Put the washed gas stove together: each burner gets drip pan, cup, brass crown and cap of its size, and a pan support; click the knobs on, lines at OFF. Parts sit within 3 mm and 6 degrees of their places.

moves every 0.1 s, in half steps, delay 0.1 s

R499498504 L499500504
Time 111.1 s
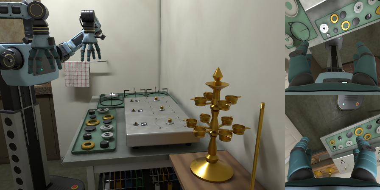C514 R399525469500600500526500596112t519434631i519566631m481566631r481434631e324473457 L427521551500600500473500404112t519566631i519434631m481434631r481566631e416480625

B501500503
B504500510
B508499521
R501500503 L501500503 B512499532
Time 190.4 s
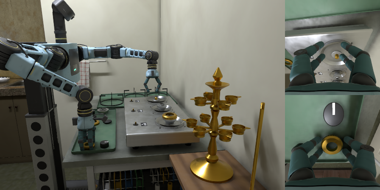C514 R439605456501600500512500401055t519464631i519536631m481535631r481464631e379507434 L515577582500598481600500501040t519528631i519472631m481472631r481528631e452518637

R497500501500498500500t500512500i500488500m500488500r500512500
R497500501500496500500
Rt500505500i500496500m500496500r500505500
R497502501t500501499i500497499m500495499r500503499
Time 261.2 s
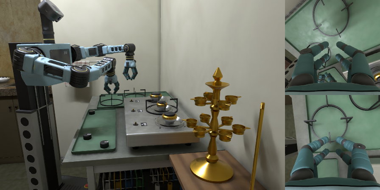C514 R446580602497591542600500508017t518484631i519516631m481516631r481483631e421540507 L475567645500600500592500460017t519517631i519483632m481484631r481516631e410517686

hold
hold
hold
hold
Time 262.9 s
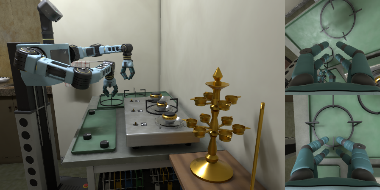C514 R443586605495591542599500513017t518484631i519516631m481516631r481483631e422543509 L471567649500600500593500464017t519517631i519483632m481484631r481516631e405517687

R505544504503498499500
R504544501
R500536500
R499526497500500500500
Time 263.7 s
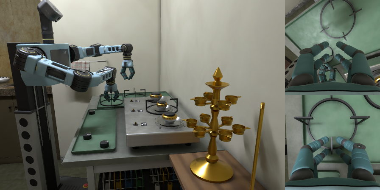C514 R444595606494591542599500514017t518484631i519516631m481516631r481483631e421546511 L471567649500600500593500464017t519517631i519483632m481484631r481516631e405517687

hold
R498500499500502500500t500505500i500495500m500495500r500506500 L494510506
R498500499500504500500 L489522513503504499500
Rt500505500i500495500m500495500r500506500 L486530516508518496500
Rt500505500i500495500m500495500r500506500 L485532518513534494500
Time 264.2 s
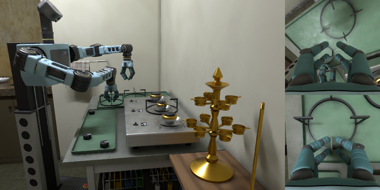C514 R444596606494591542599500513010t518487631i519514631m481514631r481487631e421546511 L471568650500600500593500463017t519517631i519483632m481484631r481516631e404517687

Rt500505500i500495500m500495500r500506500 L486530516516550490500
Rt500501500i500495500m500495500r500506500 L484530516521560488500
Ri500495500m500499500r500501500 L485528514522568484500
Rt500506498i500494498m500493497r500508497 L485528514521570480500
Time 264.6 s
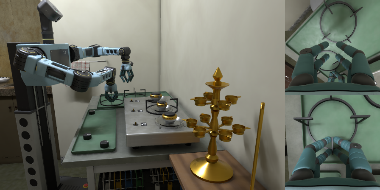C514 R444596606495591542599500512002t518491632i519509631m481509632r481492632e421546511 L469573653505600507583500444017t519517631i519483632m481484631r481516631e401518689

Rt500514493i500483490m500482490r500520489 L485526514520572477500
R497498497t500521489i500474483m500472483r500530481 L485526514516572476500
R497488497t500521488i500471480m500470480r500531479 L484526516515572475500
R497476497t500520489i500472481r500530480 L484526516513570475500
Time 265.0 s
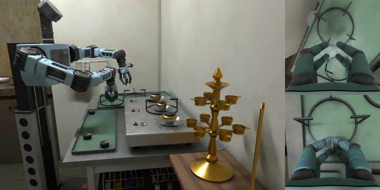C514 R444596606495591542599500512000t518493631i519507631m481508631r481494631e421546511 L467578655520597513556500417017t519517631i519483632m481484631r481516631e393519691

R501452492m500471481r500529480 L484526516510564476500
R506428481 L484526516507554479500
R520404454503506499500 L487526513503540484500e444502503
R533392425503512499500 L490526511502526488500e460506499
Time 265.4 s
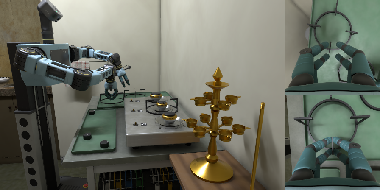C514 R445590605495591542599500512000t518493630i519507631m481508631r481494631e422544509 L466582658537593509523500403017t519517631i519483632m481484631r481516631e381519693

R548400394502522501500 L493522508
R557414372502530501500 L495516503
R562434358502540501500
R566446351500546500500 L496504499500502500500
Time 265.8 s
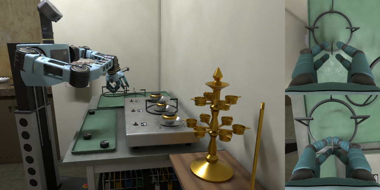C514 R451575592499590543600500502000t518493630i519507631m481508631r481494631e423538498 L465586660542591505512500401017t519517631i519483632m481484631r481516631e376520693

R567454349500552500500
R567458347500554500500
R567460347502558501500e461488413
R568460346502562501500
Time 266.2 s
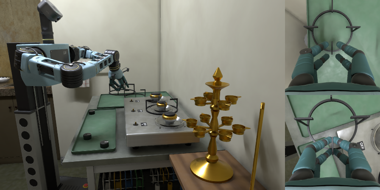C514 R463567569510590542597499477000t518493630i519507631m481508631r481494631e419535481 L465587660542591505511500401017t519517631i519483632m481484631r481516631e376520693

R570460346502564501500
R570460346500566500500
R567460347501566498500
R567458347501566498500
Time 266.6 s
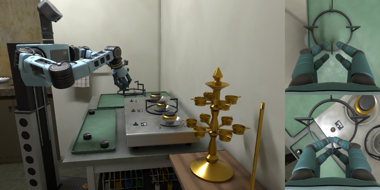C514 R474561546523590537584501446000t518493630i519507631m481508631r481494631e413532469 L465587660542591505511500401017t519517631i519483632m481484631r481516631e376520693

R567458347501566498500
R569458348501564498500
R569458350501562498500
R569460350501560498500
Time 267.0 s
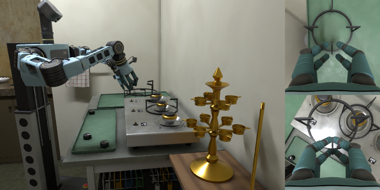C514 R486555522535590527560501420000t518493630i519507631m481508631r481494631e408528463 L465587660542591505511500401017t519517631i519483632m481484631r481516631e376520693

R569458348499558497500
R569462348499554497500
R569474348499550497500 L498498499
R566496351499544497500
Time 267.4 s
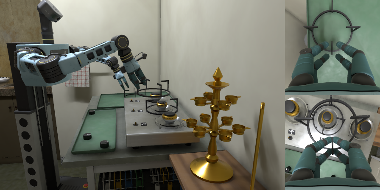C514 R498549499541590515533501406000t518493630i519507631m481508631r481494631e408524462 L465587660542591505511500401017t519517631i519483632m481484631r481516631e376520693

R559538366499536497500
R550578388499526497500t500519490i500471480
R535602421
R521606450
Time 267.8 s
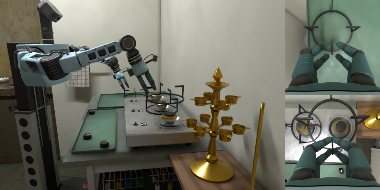C514 R508552478543590507513501401000t518493630i519507631m481508631r481494631e410523464 L465587660542591505511500401017t519517631i519483632m481484631r481516631e376520693

R509592473
R502572488
R497548495
R496528499
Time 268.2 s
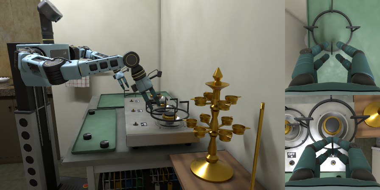C514 R511567471544590505510501400000t518493631i519507631m481508631r481494631e411528466 L465587660542591505511500401017t519517631i519483632m481484631r481516631e376520693

hold
hold
hold
R497500501
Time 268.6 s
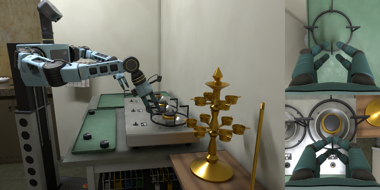C514 R511571471544590505510501400000t518493631i519507631m481508631r481494631e410529465 L465587660542591505511500401017t519517631i519483632m481484631r481516631e376520693

hold
hold
hold
hold
hold
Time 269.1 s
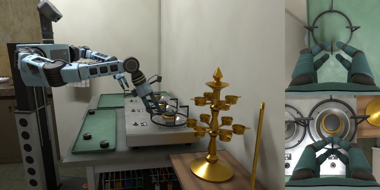C514 R511572471544590505510501400000t518493631i519507631m481508631r481494631e410529466 L465587660542591505511500401017t519517631i519483632m481484631r481516631e376520693

R496496501
L497500501
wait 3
R498506499501502498500 L501516503
R500516500 L503532503500498500500
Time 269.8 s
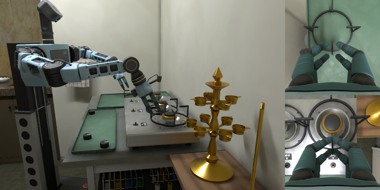C514 R511571471544590505510501400000t518493631i519507631m481508631r481494631e410529465 L465587660542591505511500401017t519517631i519483632m481484631r481516631e376520693

R500522500501504498500 L503542503
R500522500 L501544503
R498518499 L500534500
R496512499 L498524499
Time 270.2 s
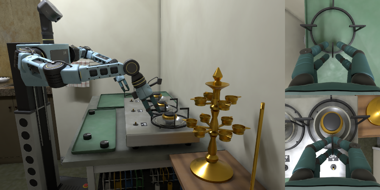C514 R512575471544590504508501400000t518493631i519507631m481508631r481494631e410531466 L466592660542591505512500401017t519517631i519483632m481484631r481516631e378520693

L496514499
hold
hold
hold
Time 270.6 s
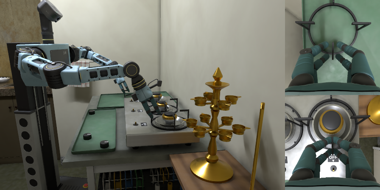C514 R512576471545589504508501400000t518493631i519507631m481508631r481494631e410531466 L466596660542591505512500401017t519517631i519483632m481484631r481516631e380520693

hold
R497498501500500500500t500510496i500484491m500484492r500516492 L498498499500502500500t500495500i500506499m500504500r500496500
R496494501t500501500i500501500m500501500r500499500 L498498499500504500500
R492486499t500498500i500502500m500502500r500498500 Lt500495500i500506499m500504500r500496500
R485474499t500496500i500504500m500504500r500496500 Lt500495500i500505500m500504500r500495500
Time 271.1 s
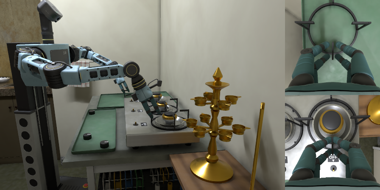C514 R512576471544590504508501400000t518492631i519508631m481508631r481493631e410531466 L466596660542591505511500401010t519513631i519487631m481486631r481514631e380520693

R480460497t500490499i500510499m500510499r500489499 Lt500495500i500505500m500504500
R470454496t500484500i500516500m500516500r500483500 Lt500495500i500504500m500504500r500495500
R451468490499500504500t500488500i500513500m500512500r500487500 Lt499500500m500504500r500495500
R426488482499502508500 Li500500499m500504500r500499500
